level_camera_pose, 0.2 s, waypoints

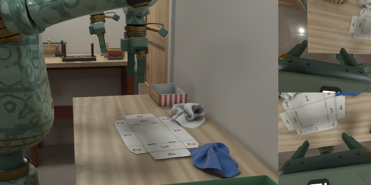R -9 217 1061, 0 100 0, 26 0 -97, 110. L -158 204 1552, 18 98 -9, 6 -11 -99, 110. Base. Camera 443, 0 25 97, 100 -1 0
R498554515500600500526500403110 L461551638518598491506489401110 B500500500

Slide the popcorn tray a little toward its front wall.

L464562636520596483487485402110
